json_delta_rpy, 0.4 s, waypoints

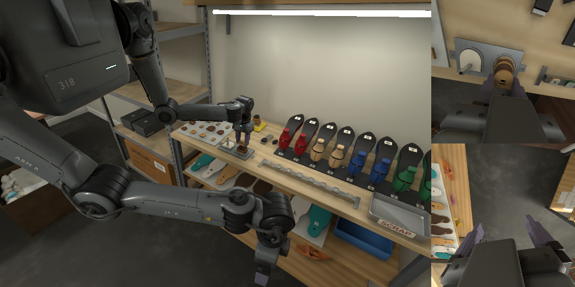R 584 -90 115, 0 0 -100, 0 -100 0, 94. L 372 463 84, -1 0 -100, 96 -27 -1, 40. Base. Camera 577 -374 699, -32 75 -59, 93 36 -4

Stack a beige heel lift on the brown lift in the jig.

{"right": {"position": {"x": 0.0, "y": 0.1, "z": 0.0}}, "left": {"position": {"x": -0.1, "y": 0.9, "z": -3.5}, "rotation": {"roll": 0.1, "pitch": -0.1, "yaw": 0.0}, "grip": 0.32}, "base": {"forward": 0.0, "left": -0.2, "turn_left": 0.0}}
